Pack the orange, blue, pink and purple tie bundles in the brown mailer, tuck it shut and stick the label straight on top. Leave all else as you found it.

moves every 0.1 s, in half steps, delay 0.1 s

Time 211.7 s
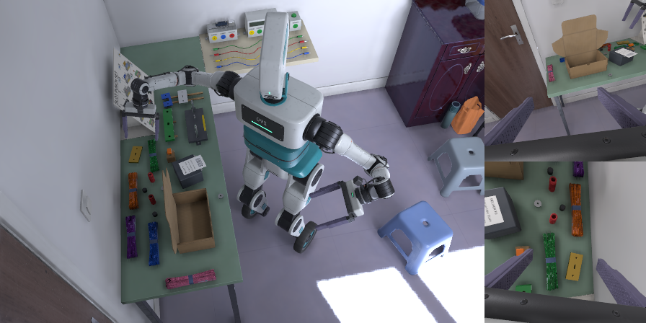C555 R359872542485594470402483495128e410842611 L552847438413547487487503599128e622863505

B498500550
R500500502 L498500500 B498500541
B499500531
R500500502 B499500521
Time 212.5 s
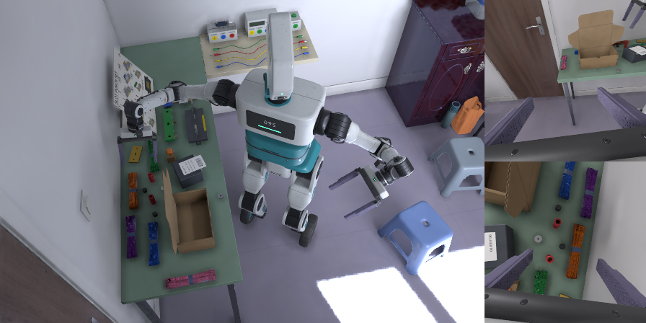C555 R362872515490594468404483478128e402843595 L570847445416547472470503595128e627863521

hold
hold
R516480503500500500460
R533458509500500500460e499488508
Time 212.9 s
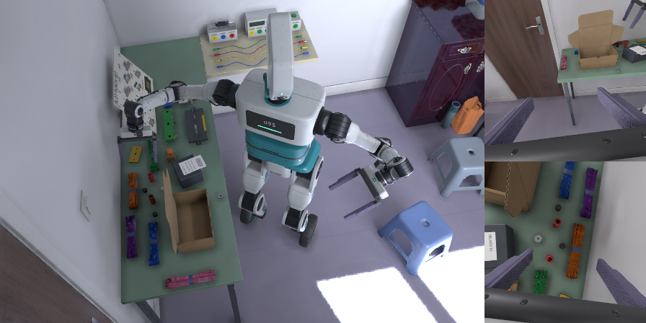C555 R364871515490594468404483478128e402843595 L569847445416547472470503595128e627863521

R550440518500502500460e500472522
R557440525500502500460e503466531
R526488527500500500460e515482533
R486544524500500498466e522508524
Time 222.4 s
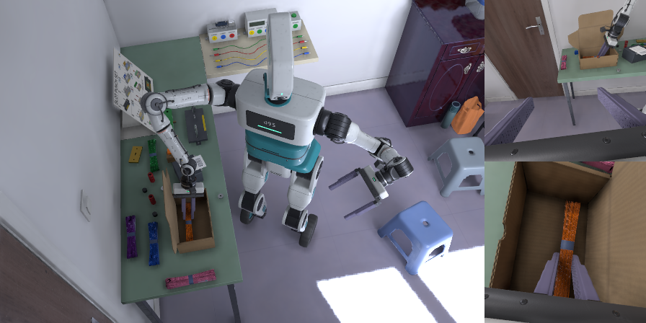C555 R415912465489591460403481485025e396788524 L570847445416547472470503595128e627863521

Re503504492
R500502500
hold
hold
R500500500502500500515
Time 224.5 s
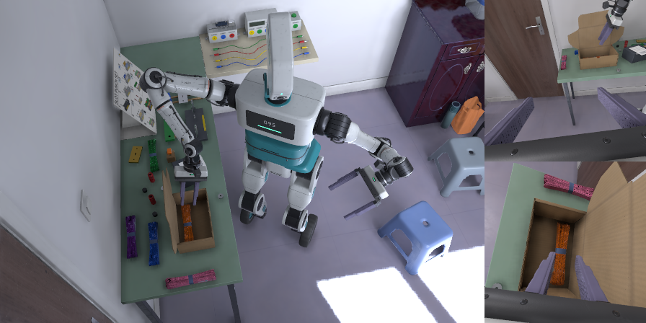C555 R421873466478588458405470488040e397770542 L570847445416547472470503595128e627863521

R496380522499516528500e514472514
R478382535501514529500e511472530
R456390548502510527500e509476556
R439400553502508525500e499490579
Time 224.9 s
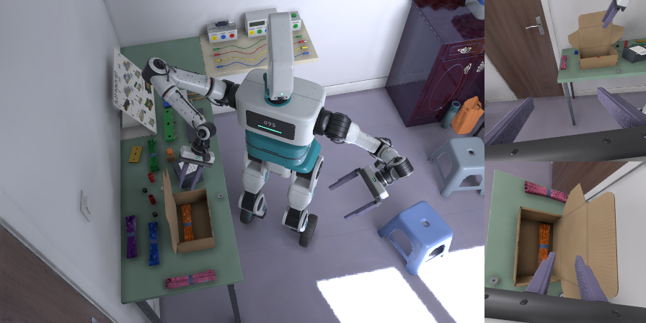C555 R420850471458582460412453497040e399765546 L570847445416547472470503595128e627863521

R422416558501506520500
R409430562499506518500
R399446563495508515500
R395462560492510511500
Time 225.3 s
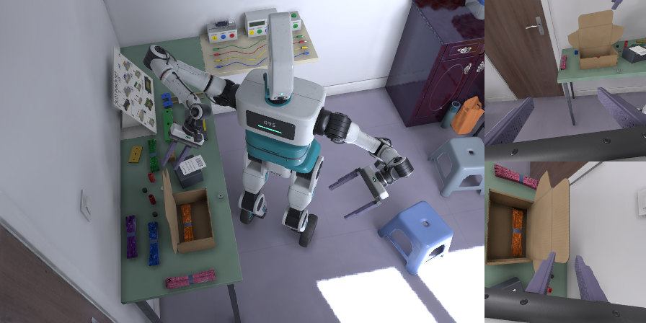C555 R401829485444573462421439501040e395775574 L570847445416547472470503595128e627863521

R392492553489512502500
R393524546488514496500
R403560533491516492500e494686527
R413586522494516487500e515656519
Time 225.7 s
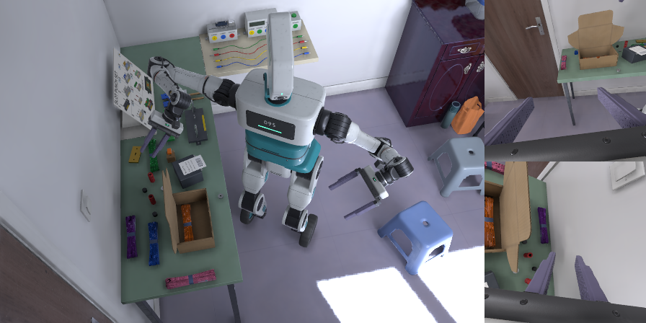C555 R382828495441571461421440510040e390803585 L570847445416547472470503595128e627863521

R426604516498514486500e527622519
R438614510500512488500e530588515
R445618501502508488500
R450620494506504489500
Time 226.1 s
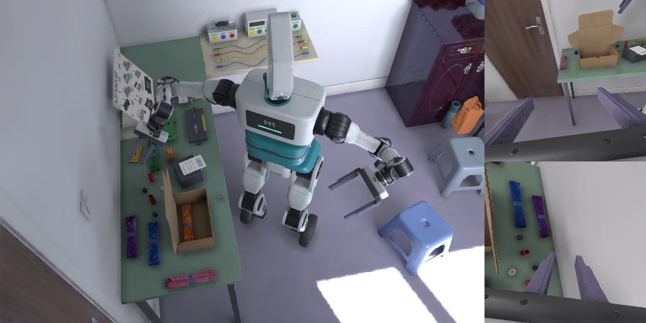C555 R366850498446576464416449518040e395832589 L570847445416547472470503595128e627863521

R455620480508500489500e505518495
R461616467508496489500e491502480
R469598452508494491500e480492462
R475576443508490491500e483514443
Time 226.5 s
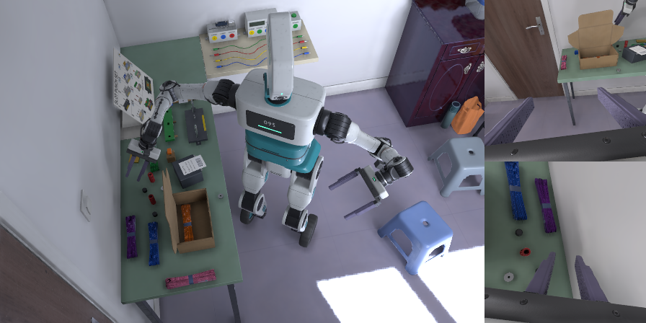C555 R356878492455583468411457515040e394836585 L570847445416547472470503595128e627863521

R477560429506486491500e499556421
R483554408506480487500e505570393
R492548389507474485500
R503542383506470487500
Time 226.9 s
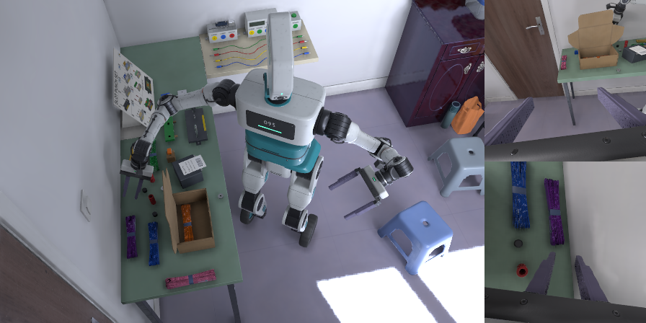C555 R353890474467589467406466500040e394847563 L570847445416547472470503595128e627863521

R509538392506472491500
R513534419505478493500
R512526451503484494500
R503516480
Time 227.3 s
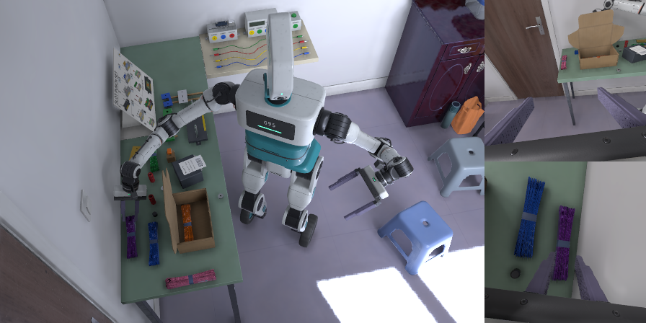C555 R355896454481592466405473482040e396849545 L570847445416547472470503595128e627863521

R499506496
hold
hold
hold
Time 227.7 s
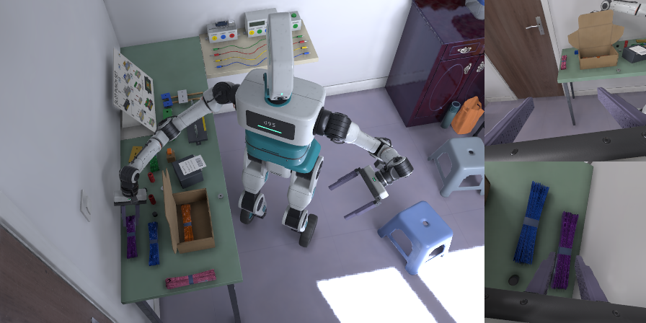C555 R356898451483592466406474479040e397849542 L570847445416547472470503595128e627863521

hold
R498502502
R498502502
R498502502
hold
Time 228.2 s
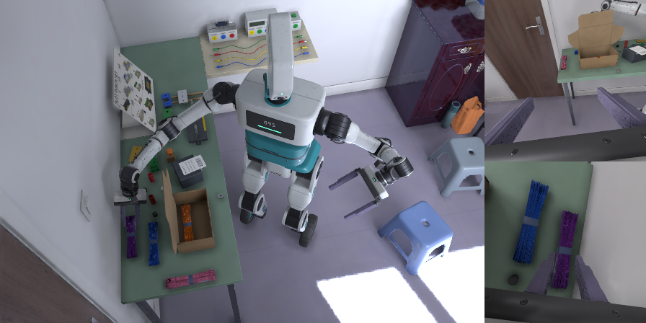C555 R356899452482592466406474479040e397849543 L570847445416547472470503595128e627863521

hold
R499522496500500500506
R496544489
R494554485
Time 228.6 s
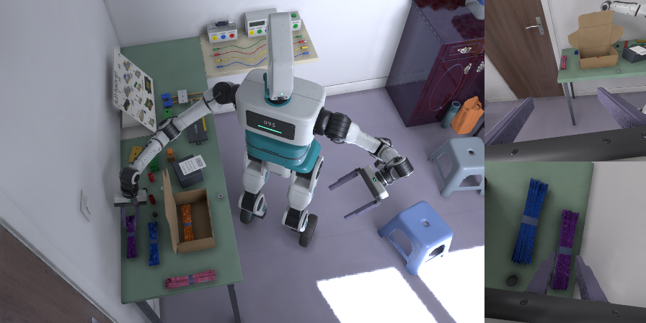C555 R355904451483592466406475479040e398850541 L570847445416547472470503595128e627863521

R492550485500502502500
R492546485
R492538487
R495522491500500500500
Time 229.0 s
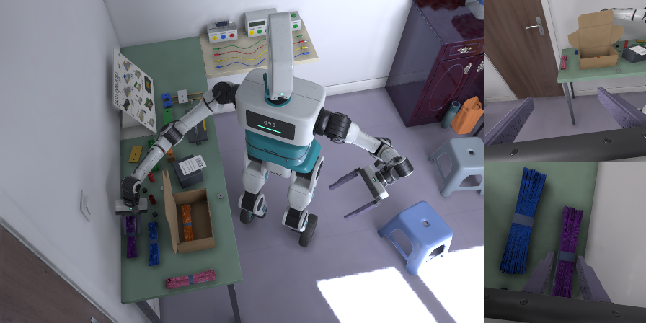C555 R354913448482592466406474480046e400852538 L570847445416547472470503595128e627863521

hold
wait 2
R498500502
hold
R500500500500500500474
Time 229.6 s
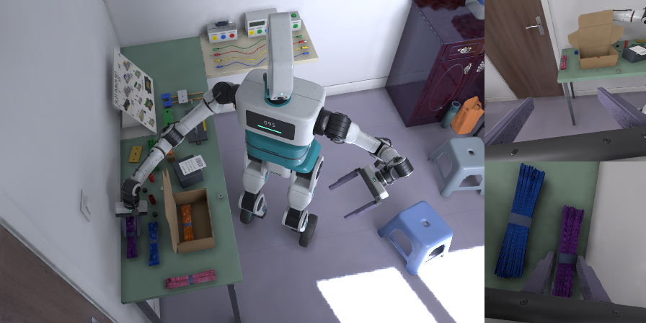C555 R353915447482592466406474479046e401852536 L570847445416547472470503595128e627863521

hold
hold
hold
hold
hold
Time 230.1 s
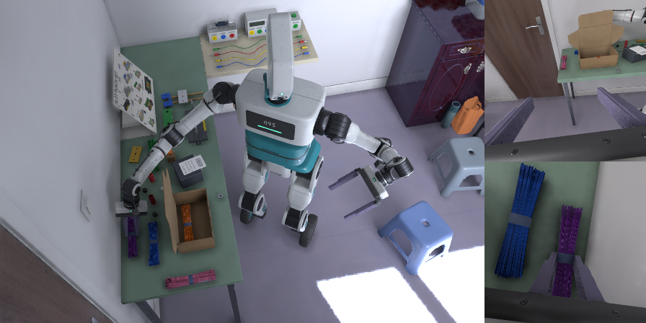C555 R353915447482592466406474479032e401852536 L570847445416547472470503595128e627863521

R500486500
R500466502
R505430495496500499500
R517402484492500497500
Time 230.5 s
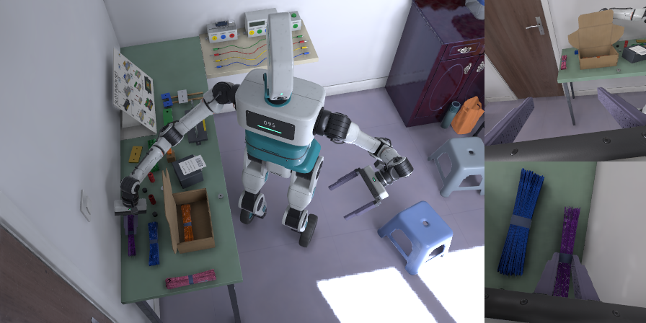C555 R354906447482592465406474480025e400851537 L570847445416547472470503595128e627863521

R532388479485502493500
R544384477479502493500
R548384490477498492500
R545382507480496497500
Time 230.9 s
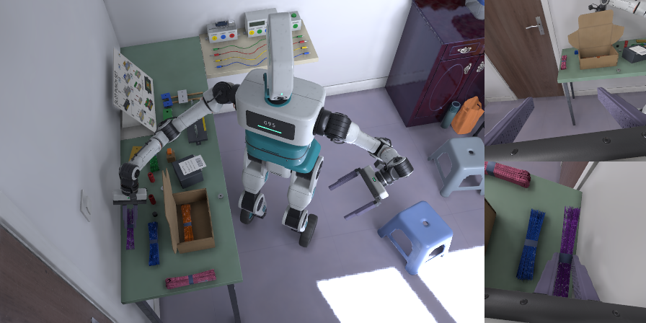C555 R362881443486587453404475484025e397848541 L570847445416547472470503595128e627863521

R541384523486494500500
R539384533491494503500
R543386537493492503500
R549388536495490503500
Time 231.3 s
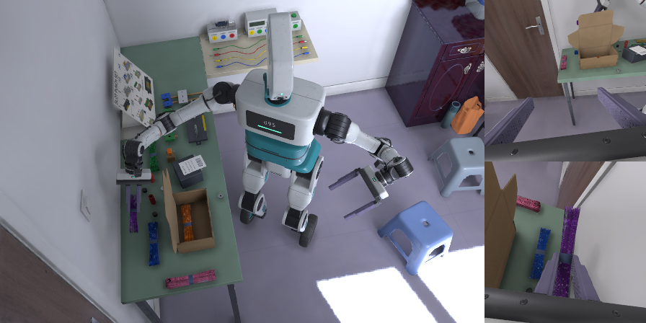C555 R372855450486582445406472482025e393843548 L570847445416547472470503595128e627863521

R556392529494490501500
R566392519490492498500e487462494
R576398506489492494500e482450497
R588406496487490490500e483446491
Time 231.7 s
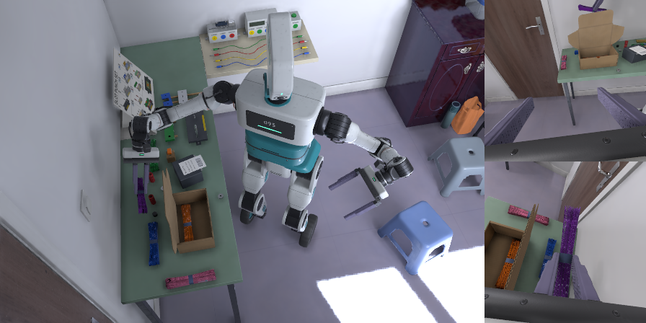C555 R386832454490578439407471478025e389834547 L570847445416547472470503595128e627863521

R600418494488492486500e488454486
R610432494488494484500e493460481
R611470502492496485500e495476495
R608524511499498484500e498502512
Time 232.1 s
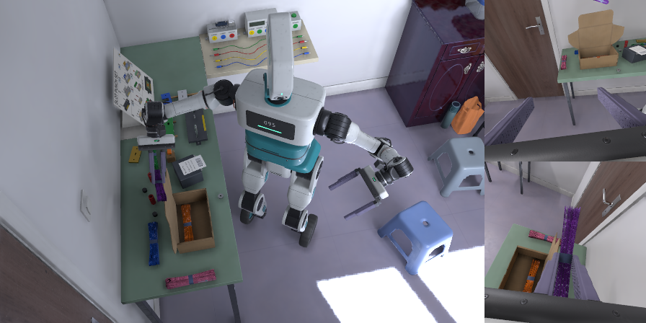C555 R406818454499574433405477477025e388826544 L570847445416547472470503595128e627863521

R588572520505500485500
R561606522512504488500
R539622521517508493500
R523628518523508498500
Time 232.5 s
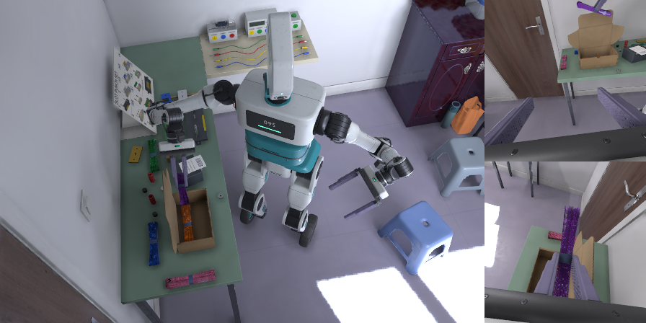C555 R424839458504579438403488479025e388832550 L570847445416547472470503595128e627863521

R514630512530508501500
R511630506536508506500
R510626502535506508500
R510620502529504507500
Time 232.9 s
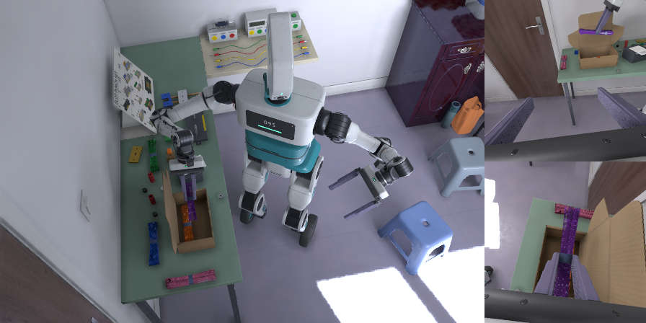C555 R426864460499590456402490481025e391838547 L570847445416547472470503595128e627863521

R511602506521502505500
R511572508512500504500
R509542506504500501500
R504516503
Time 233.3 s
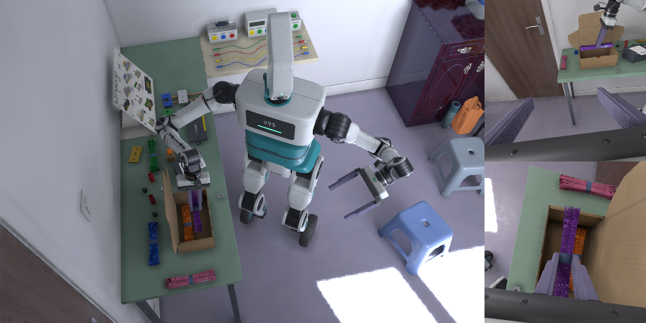C555 R429885461495595469402489481025e395846543 L570847445416547472470503595128e627863521

R500502500500500500500
R500498500
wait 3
R500498498
hold
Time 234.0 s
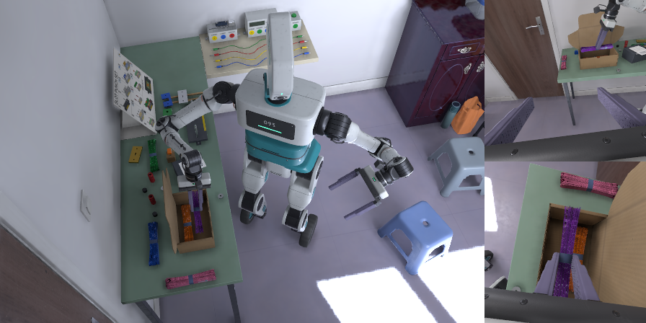C555 R429885461495595469402489481025e395846543 L570847445416547472470503595128e627863521

hold
hold
R502528500
R502558500
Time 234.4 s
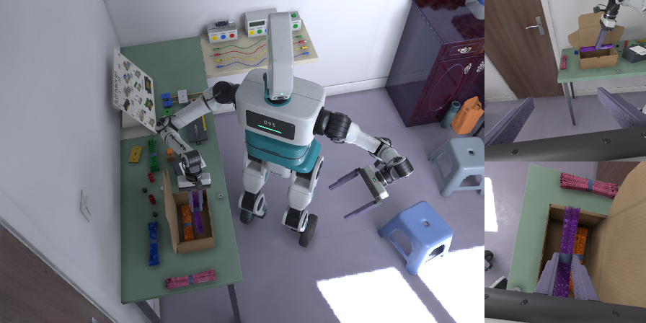C555 R429885461495595469402489481025e395846543 L570847445416547472470503595128e627863521

R500572502
R500572502
R500566502
R500558500
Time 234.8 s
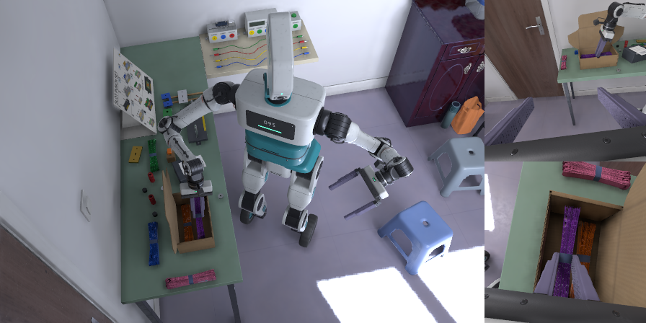C555 R429903461495595470402489481025e398851548 L570847445416547472470503595128e627863521

R500552500
R500548500
R500528500
hold
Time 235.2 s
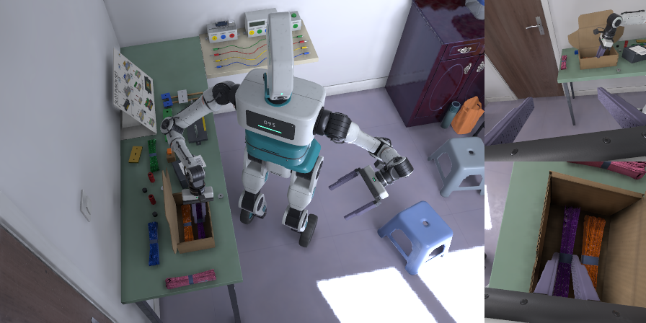C555 R429913461496595469402489481025e399854550 L570847445416547472470503595128e627863521

hold
hold
R500500500500500500515
hold
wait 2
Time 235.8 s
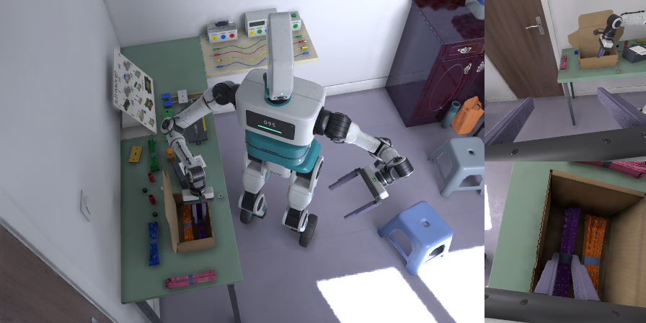C555 R429913461495595469402489481040e399854550 L570847445416547472470503595128e627863521

hold
hold
R500496500
R500474500
R500450500
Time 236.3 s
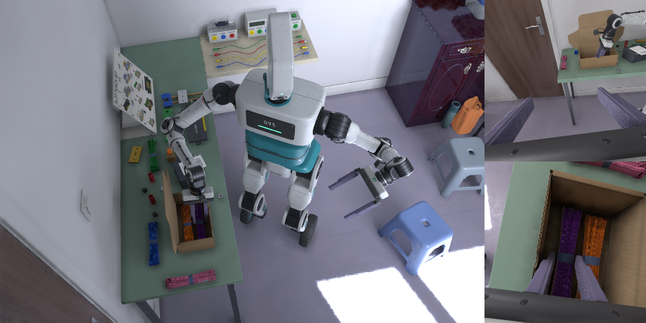C555 R429910461495595469402489481040e399854549 L570847445416547472470503595128e627863521

R500432500
R498422500
R498414502
R496412510
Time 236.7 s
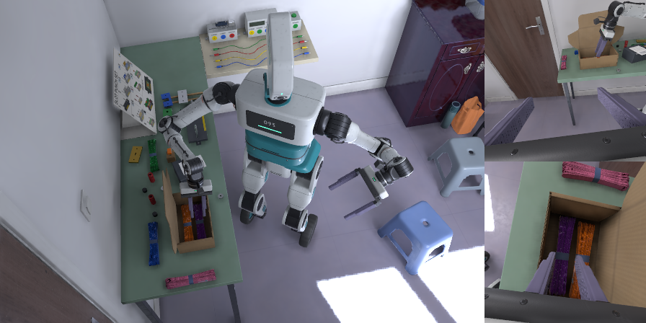C555 R429893462495595469402489481040e396849546 L570847445416547472470503595128e627863521

R482414538502500498500
R467418568503500496500
R458426586501500494500
R454436594503498494500
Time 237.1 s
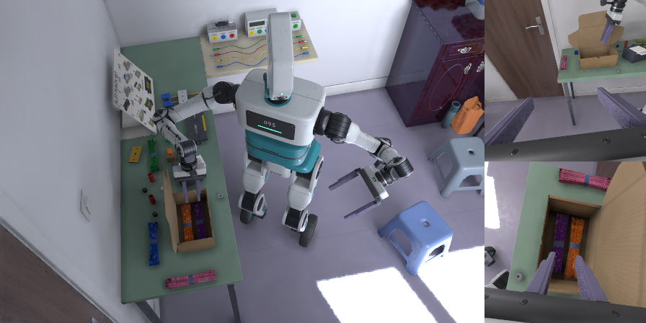C555 R424877472497595470402491481040e392842551 L570847445416547472470503595128e627863521

R455446588503498494500
R457452580
R460456573503500496500
R465460563503498494500
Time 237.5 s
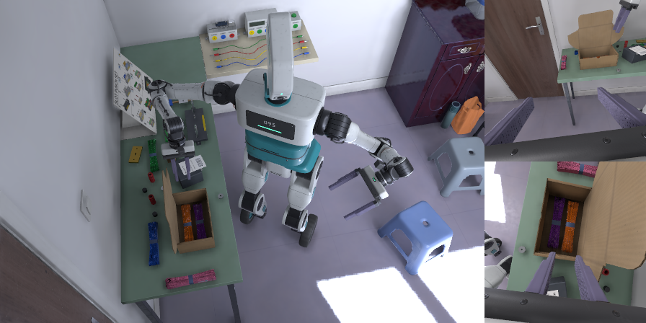C555 R414865490500596470402494481040e388822575 L570847445416547472470503595128e627863521

R466464557501498494500e546358593
R462462559499500496500e562384583
R450454573499500494500e575410585
R435452579499500492500
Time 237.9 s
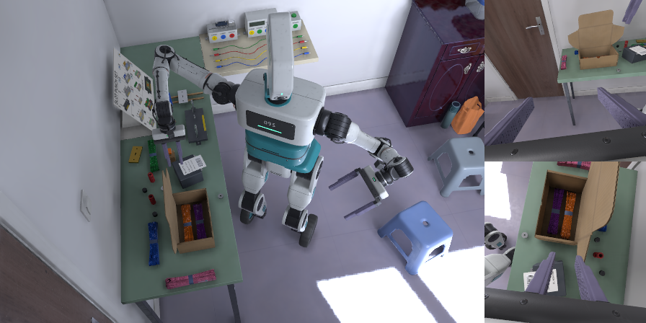C555 R404855506505595471402499480040e401788601 L570847445416547472470503595128e627863521

R417464562496500487500
R410486532494500485500
R421524477494500487500
R441556428496500489500
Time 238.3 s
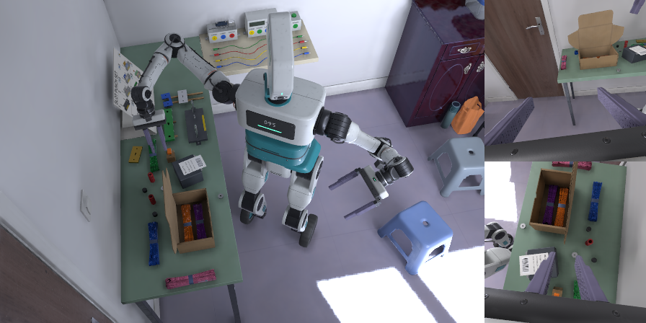C555 R386852512515593466402508480040e404788605 L570847445416547472470503595128e627863521

R461572403495500491500
R474574397495502493500
R482574396495502495500
R487576395494502497500
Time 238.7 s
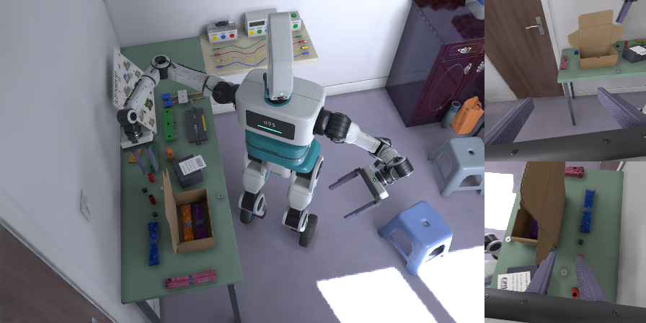C555 R380865493521591463403514480040e392802591 L570847445416547472470503595128e627863521

R489576393494502499500
R491574393494504499500
R491576393494504497500
R493576393494502497500
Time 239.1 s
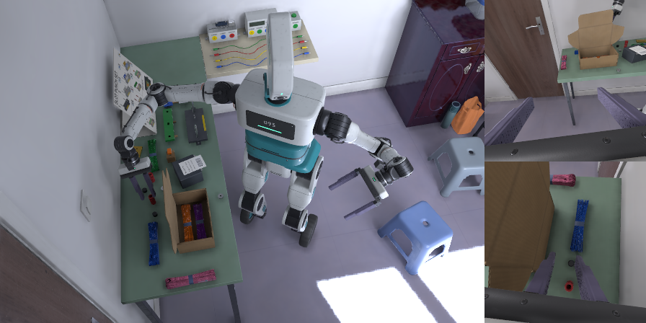C555 R376883468523588459403517481040e387828566 L570847445416547472470503595128e627863521

R495574396494502499500
R495568404496504499500
R498554425496504499500
R500536449
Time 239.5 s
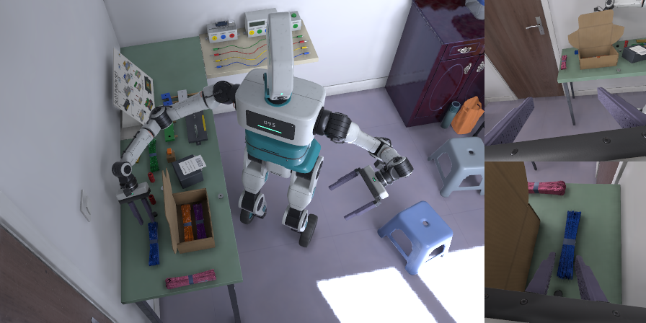C555 R375897449525586456403518481040e391838546 L570847445416547472470503595128e627863521

R500518474
hold
hold
hold
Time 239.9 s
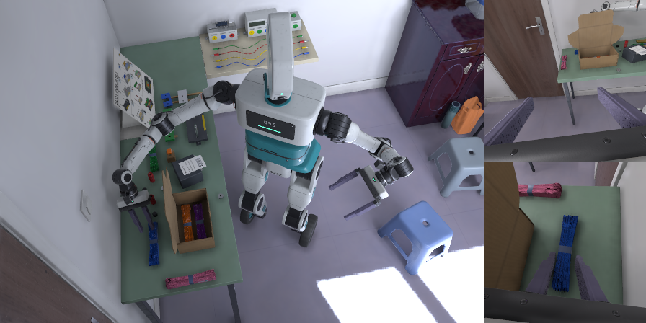C555 R375900445524586455403518482040e392839543 L570847445416547472470503595128e627863521

R508524491500502500514
R513546482
R516552478
R512546478
